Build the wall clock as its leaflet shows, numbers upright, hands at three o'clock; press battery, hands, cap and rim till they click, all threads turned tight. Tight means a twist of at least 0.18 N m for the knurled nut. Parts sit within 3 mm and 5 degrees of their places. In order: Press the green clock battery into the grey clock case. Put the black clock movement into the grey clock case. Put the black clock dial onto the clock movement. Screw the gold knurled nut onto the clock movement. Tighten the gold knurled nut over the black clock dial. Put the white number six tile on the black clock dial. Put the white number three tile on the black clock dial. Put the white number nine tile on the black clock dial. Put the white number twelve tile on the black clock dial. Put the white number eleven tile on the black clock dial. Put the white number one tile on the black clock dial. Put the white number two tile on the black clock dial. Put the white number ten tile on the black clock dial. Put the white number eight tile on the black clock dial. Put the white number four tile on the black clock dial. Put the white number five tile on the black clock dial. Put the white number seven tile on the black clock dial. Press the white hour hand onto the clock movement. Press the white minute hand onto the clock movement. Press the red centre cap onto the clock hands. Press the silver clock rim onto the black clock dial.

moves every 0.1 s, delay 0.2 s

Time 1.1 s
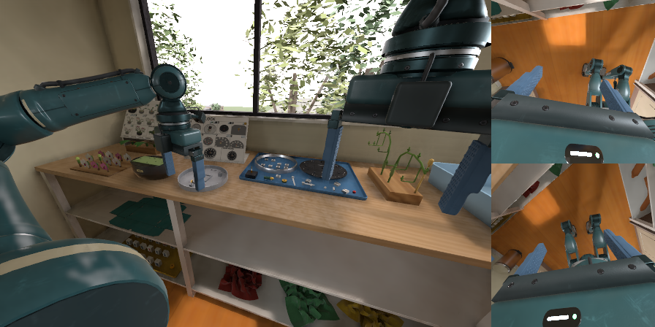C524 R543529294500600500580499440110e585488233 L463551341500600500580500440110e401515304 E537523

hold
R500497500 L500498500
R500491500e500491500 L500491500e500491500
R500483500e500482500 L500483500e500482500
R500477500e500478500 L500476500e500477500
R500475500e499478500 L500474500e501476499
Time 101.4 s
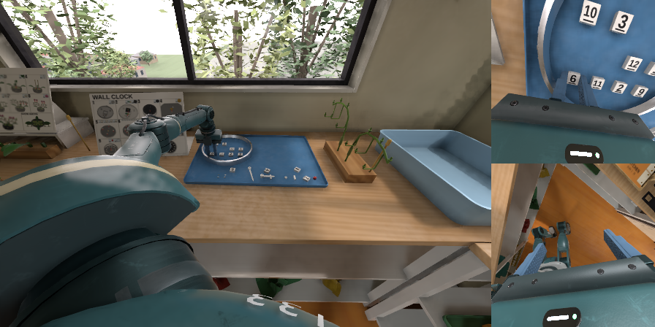C539 R613523229500600499571499430110e607501162 L460619421499600509600501494022e441552344 E545538

hold
L500489500
L500476499e493487500
L500463495499501500500
L500457489498502500500
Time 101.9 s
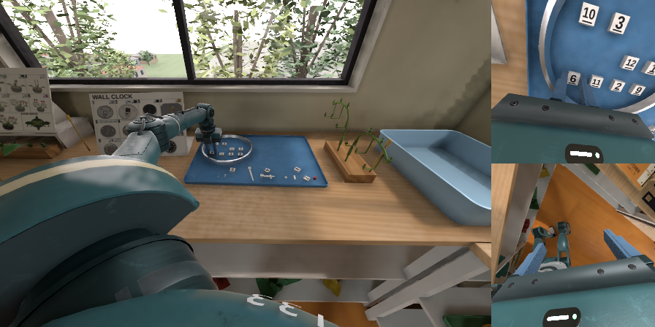C539 R613523229500600499571499430110e607501162 L460616421499600509600501494021e440552344 E545538

L498464473497504501500
L495478458496504501500
L488491458496504500500
L483498467495505500500
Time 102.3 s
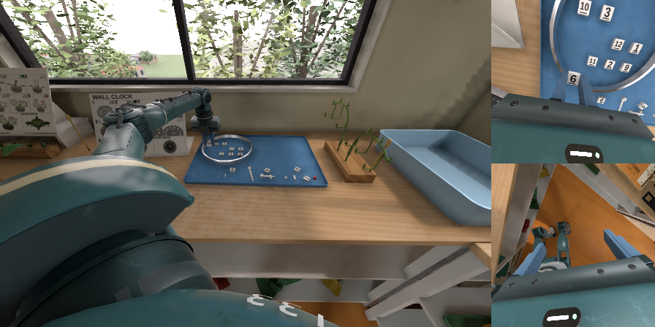C539 R613523229500600499571499430110e607501162 L460600412499600506599502490021e432545341 E545538

L484502478496504500500
L488503487497502500500
L493502493
hold
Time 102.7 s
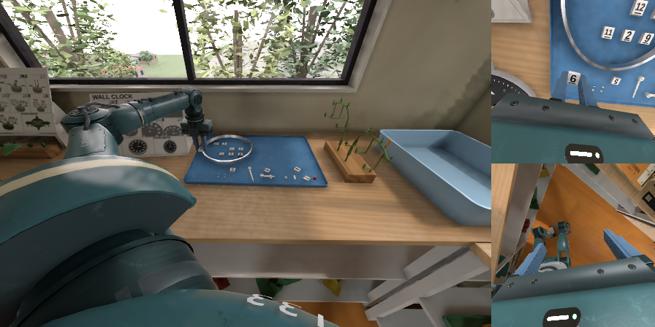C539 R613523229500600499571499430110e607501162 L453600400499600501599501484021e418542333 E545538

hold
hold
B500500505
B500500518
B501500536
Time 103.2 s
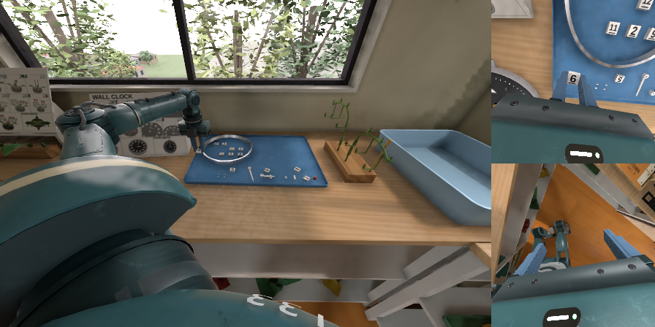C539 R613523229500600499571499430110e607501162 L452600399499600500599501484021e417541332 E545538

B501499552
B501499560
B501499561
B501499553
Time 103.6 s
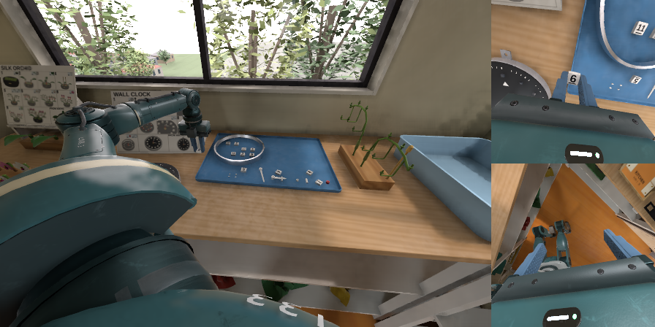C539 R613523229500600499571499430110e607501162 L452600399499600500599501484021e417541332 E545538

L500500500500501500500 B501499541
B501500522
hold
L501500500
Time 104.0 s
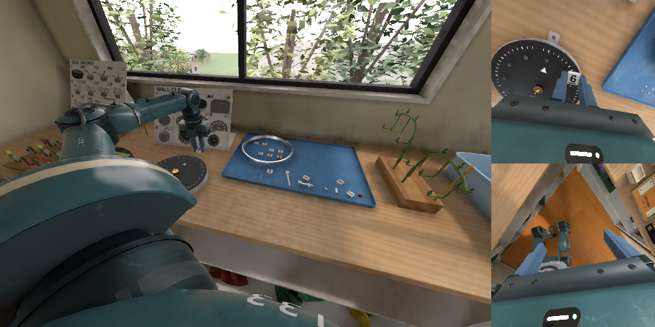C539 R613523229500600499571499430110e607501162 L452600399499600500599501484021e417541332 E545538

hold
hold
hold
L494499491501502500500
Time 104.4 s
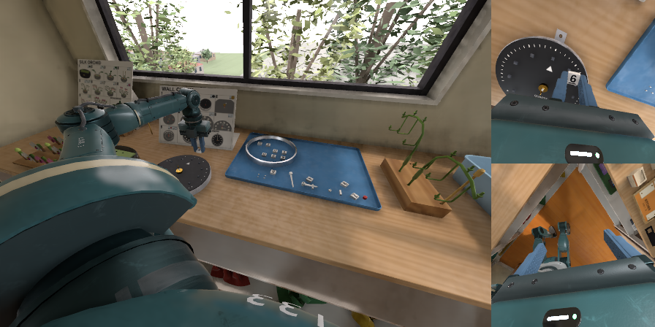C539 R613523229500600499571499430110e607501162 L452600399499600500599501483021e417541332 E545538

L486498480501503500500
L477498469502504499500
L471499460502505499500
L467499454502506499500
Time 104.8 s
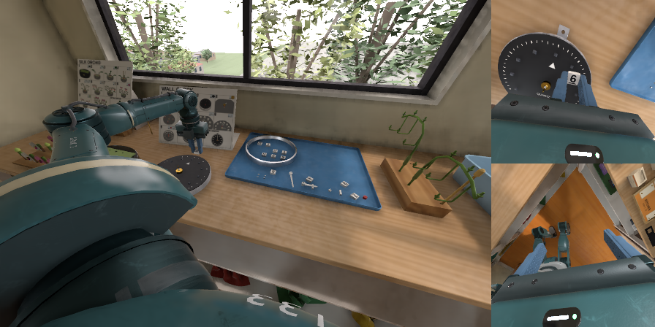C539 R613523229500600499571499430110e607501162 L449599395499600501598501481021e412540329 E545538

L466500452502507499500e468482449
L466502452502506499500
L468506456502506499500
L476517467501505499500
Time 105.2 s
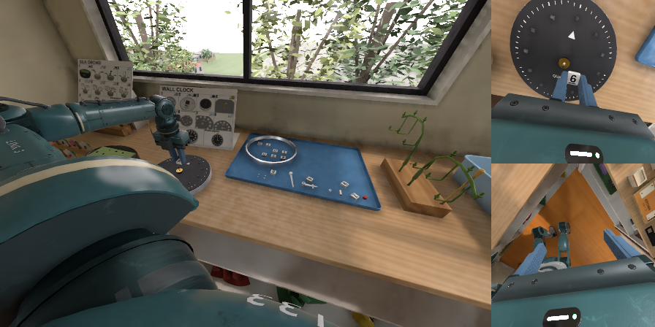C539 R613523229500600499571499430110e607501162 L436599376501600505596501472021e397532309 E545538

L486525480501503499500
L493524491
L498518498
L500509500
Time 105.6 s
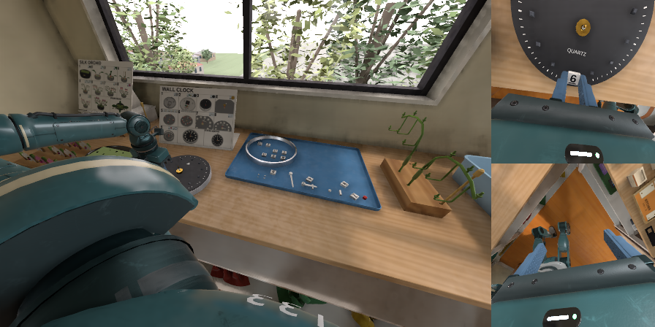C539 R613523229500600499571499430110e607501162 L426606361503600508594500466021e391527293 E545538

L500503500
hold
hold
hold
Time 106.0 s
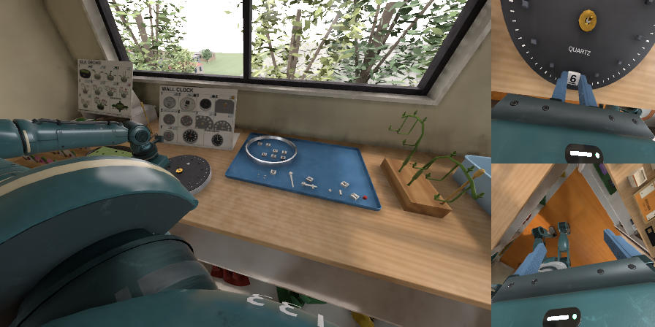C539 R613523229500600499571499430110e607501162 L425611361503600508594500466021e392527294 E545538

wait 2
L500500500500501500500
L501501499
L501503499
L501504499499500501500
L500505500
L500506500500500500500
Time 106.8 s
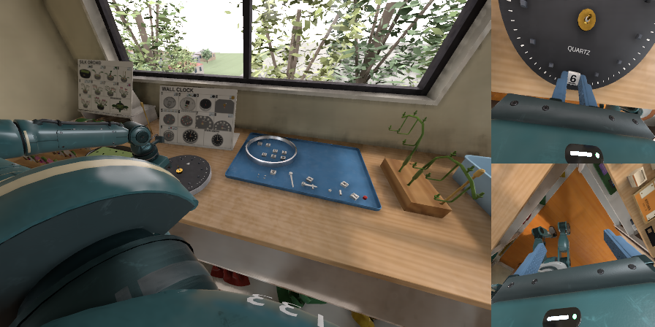C539 R613523229500600499571499430110e607501162 L425612360503600508594500465021e392527294 E545538

L500506500
L500505500e499503499
Le499504499
L500500500e501499502
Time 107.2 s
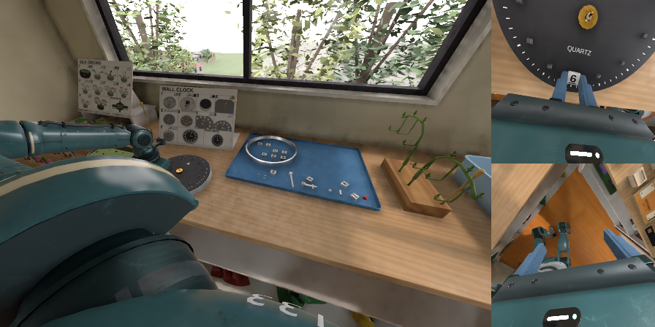C539 R613523229500600499571499430110e607501162 L425614360503600507594500465021e392528295 E545538

hold
hold
hold
hold
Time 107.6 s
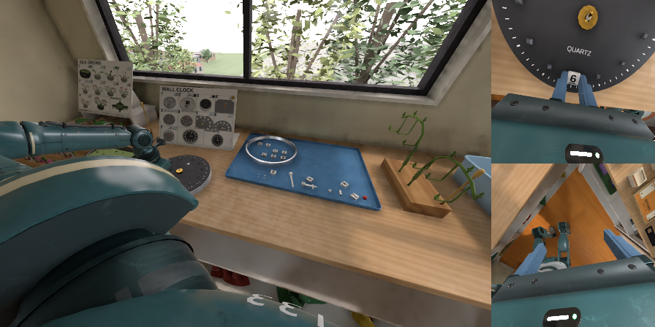C539 R613523229500600499571499430110e607501162 L425614360503600507594500465021e392528295 E545538

hold
L500500500500500500510
L500500500500500500509
hold
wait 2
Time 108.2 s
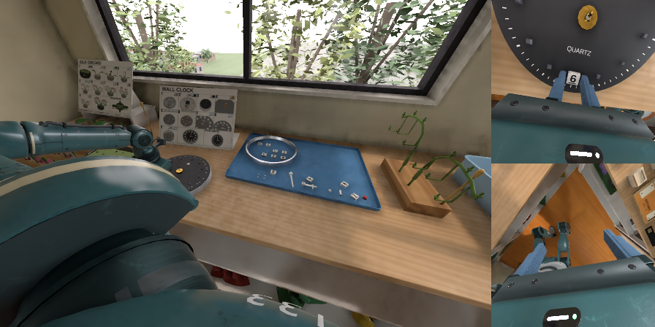C539 R613523229500600499571499430110e607501162 L425614360503600507594500465030e392528295 E545538

hold
L500491500
L500481500
L500474500
L500473500
L500478500
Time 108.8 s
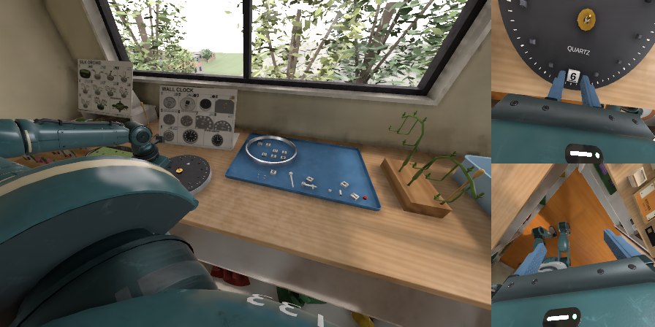C539 R613523229500600499571499430110e607501162 L425610360503600507594500465030e392527294 E545538

L500485500
L500492500
hold
hold
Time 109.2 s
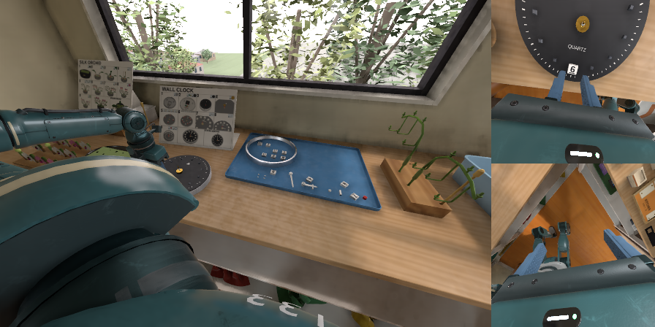C539 R613523229500600499571499430110e607501162 L425601360503600507594500465030e391525291 E545538

hold
B500500494
B501501484
B501501472
B501502461
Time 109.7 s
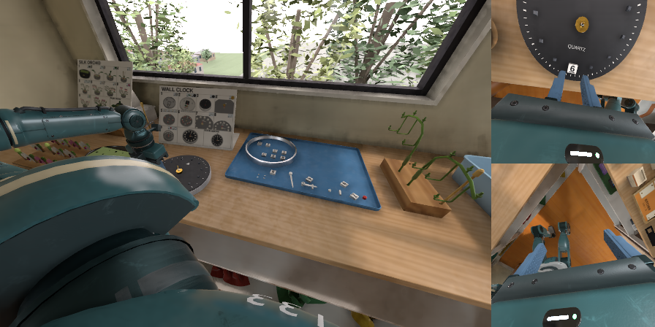C539 R613523229500600499571499430110e607501162 L425600360503600507594500465030e391525291 E545538

B502502452
B502502443
B502503435
B502503429
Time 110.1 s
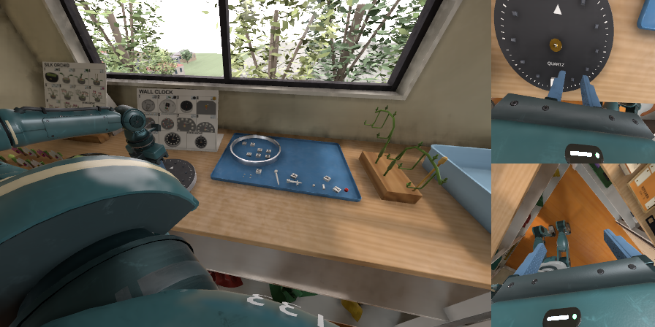C539 R613523229500600499571499430110e607501162 L425600360503600507594500465030e391525291 E545538

B503503425
B503503422
B503503421
B503503423
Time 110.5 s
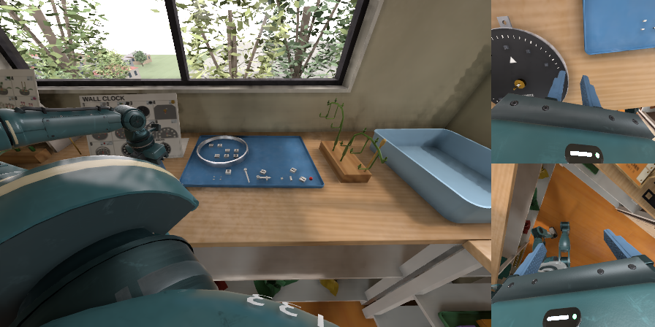C539 R613523229500600499571499430110e607501162 L425600360503600507594500465030e391525291 E545538

B503503425
B502503430
B502503436
B502503443
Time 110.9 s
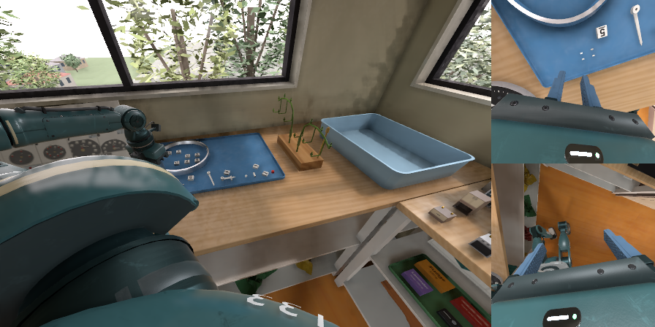C539 R613523229500600500571499430110e607501161 L425600360503600507594500465030e391525291 E545538

B502502452
B501501461
B501501472
B501501484
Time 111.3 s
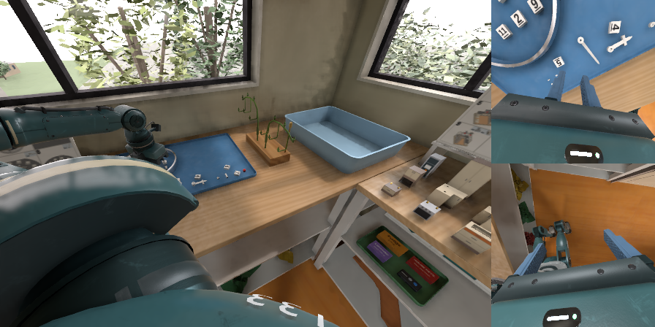C539 R613523229500600500571499430110e607501161 L425600360503600507594500465030e391525291 E545538

hold
hold
hold
hold
